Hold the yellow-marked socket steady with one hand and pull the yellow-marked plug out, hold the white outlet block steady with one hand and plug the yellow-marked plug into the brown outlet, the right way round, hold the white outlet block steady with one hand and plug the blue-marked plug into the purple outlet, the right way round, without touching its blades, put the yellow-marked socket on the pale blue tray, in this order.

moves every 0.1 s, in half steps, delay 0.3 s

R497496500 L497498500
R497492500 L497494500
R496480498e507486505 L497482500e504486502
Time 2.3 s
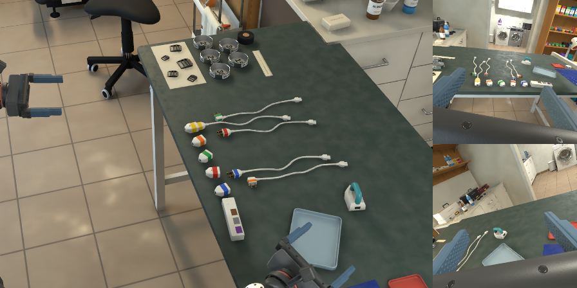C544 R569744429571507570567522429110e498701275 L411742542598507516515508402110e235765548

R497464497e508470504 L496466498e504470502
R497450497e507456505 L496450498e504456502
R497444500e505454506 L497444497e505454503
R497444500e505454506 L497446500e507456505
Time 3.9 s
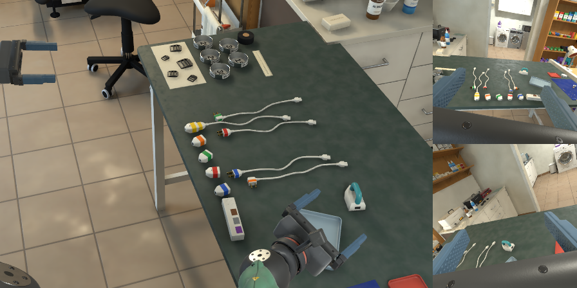C544 R569718429571507570567523429110e498675275 L411717542598507516515508402110e235739548

R496496498503500500500 L500498510
R496496501507500502500 L509502524500500503500
R495496507515498506500 L521506542497498505500
R495498512519498508500 L532510559496498508500
R492500519522498511500 L545518574496498511500
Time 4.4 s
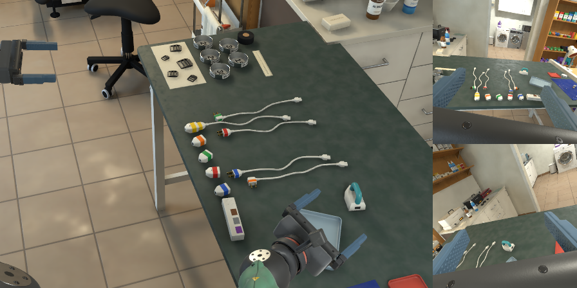C544 R569718429571507570567523429110e498675274 L411716543598507516515508402110e235739548

R487502526523496512460 L554524582496498511460
R485506533521496514460 L559532581496496514460
R482506538519496513460 L560538577494496515460
R480510545517494514500 L564542572493494516460
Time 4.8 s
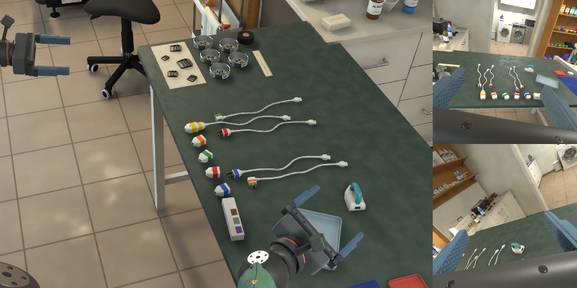C544 R568718431570502571566536434110e501683274 L418719554598513517516507401110e242739553

R478510549514492514460 L566546568494494518468
R476512553511492514470 L569552562494494518500
R474514560511492514500 L569556560494494518500
R472518564509492514500 L569558552494494518500
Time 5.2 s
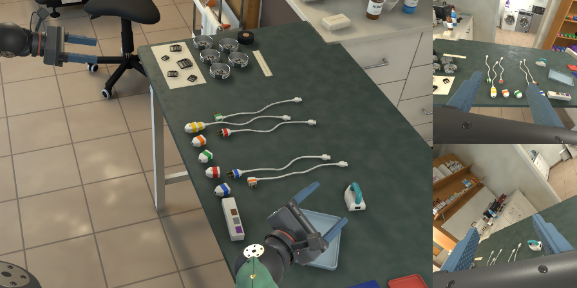C544 R565720440568499574563551442070e508692278 L432728571595524518518504402058e256741562

R470518571506490513500 L570560551492494519500
R470520574504488515500 L570562544492494519500
R465522580503488516500 L571566540494494521500
R466526585500488516500 L571568533494492521500
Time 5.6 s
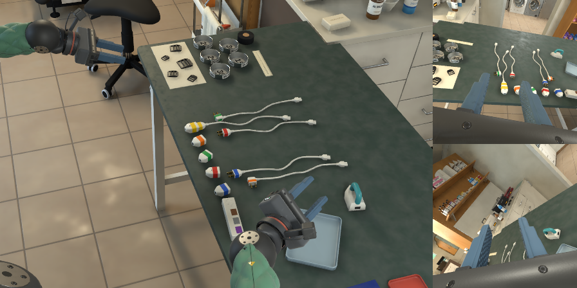C544 R561724453563500577560562450040e518701286 L448740584590538520521502402044e274743569

R463528590498486517500 L568572527492492522500
R462530593497486515500 L563572521494492521500
R459530598494486515500 L560572513494492521500
R457532599493486516500e548582606 L554570503495492519500
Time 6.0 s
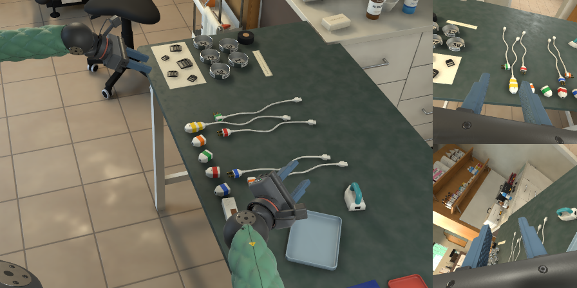C544 R555730470556506582557570456040e530714299 L464755593583552521525500403044e293745573

R457532599491486515500e543572609 L546568493494492518500e583524497
R459532598489486514500 L537564485494494518500
R457534599487484516500 L529562476495494517500
R458534597487484516500 L520554468496494514500
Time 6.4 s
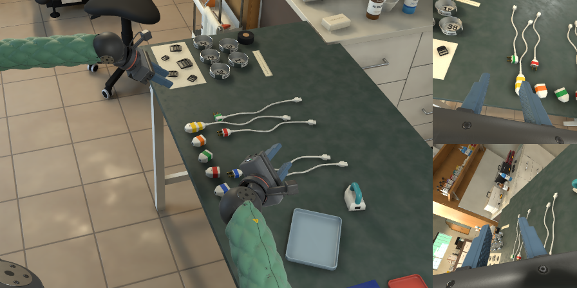C544 R547737490547515587552575459040e540731317 L477771596573565522530499404044e311748575

R459534595486486514500 L514550460497494513500
R459534595483488514500 L506542457496496511500
R456536598481486515500 L502536455498496510500
R458538597480486514500 L495526465498498507500
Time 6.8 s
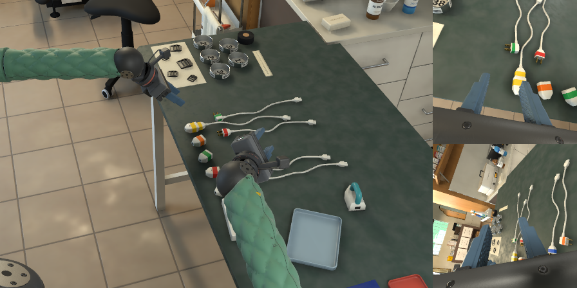C544 R539746512534528590548577458040e546742339 L485785592564574522534499406044e323752574

R459538593477488513500 L496516473
R458540591476488515500 L495506484
R458540591474488516500 L495500491
R460540590473488514500e491496628
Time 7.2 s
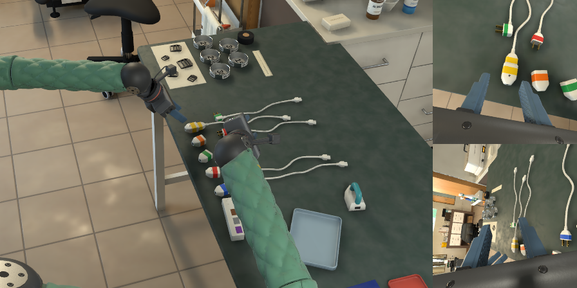C544 R531754533522542588544576452040e549748363 L486793584558578523536500407044e327754573

R460542590470488514500
R460540584467490514500
R461540579466490515500
R461538576465492514500
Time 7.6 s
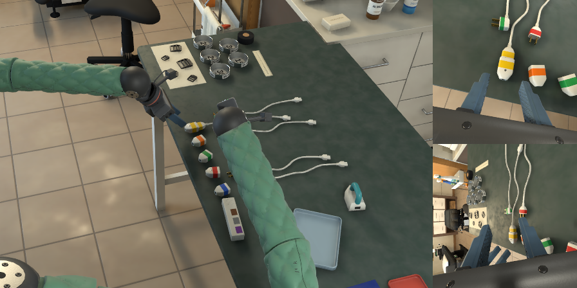C544 R523764553509560580541571442040e549748387 L485794581558579522536500407044e327755573

R466538566466494512500 L499496498500498500500
R468536559466494512500
R472534554465494511500 L497496497
R473532546464496509500
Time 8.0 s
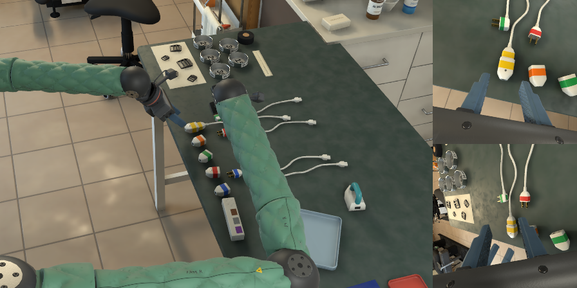C544 R516773570496578563539559429040e544746413 L485794582558579522536500407044e327755573

R475532539462496510500
R480526529464498509500
R481524524462498508500
R483526517462498508500
